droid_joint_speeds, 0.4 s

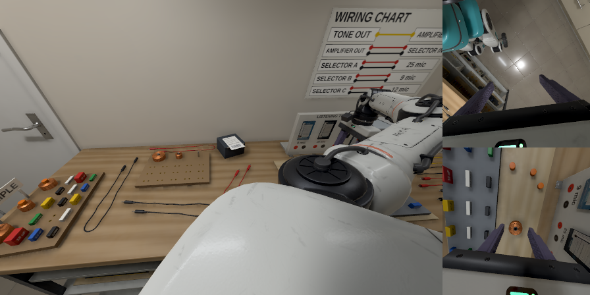R joints 78 132 -98 46 -72 84 -118, -148 -782 946, 1 0 -100, 49 -87 0, 67. L joints 144 77 -102 126 125 -115 55, 270 330 1142, 0 0 -100, 0 100 0, 128. Torso joints 371. Base. Head -64 35. Camera 108 -80 1358, 36 -74 -57, -90 -44 0

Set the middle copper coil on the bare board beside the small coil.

[0.19, -0.08, -0.19, -0.22, -0.02, -0.07, -0.14, 0.48, 0.00, 0.00, 0.00, 0.00, 0.00, 0.00, 0.00, 0.00, 0.000, 0.000, 0.000, 0.000, 0.00, 0.00]
